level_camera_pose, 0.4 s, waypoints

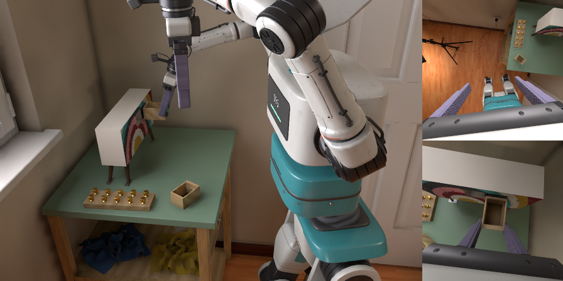R -205 674 1442, -33 94 6, 16 -1 99, 57. L -76 355 860, 0 100 0, -11 0 99, 128. Base. Camera 1630, -2 49 87, 100 4 0
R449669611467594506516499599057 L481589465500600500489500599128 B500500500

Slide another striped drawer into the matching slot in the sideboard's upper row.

R446669611468594506516500599047
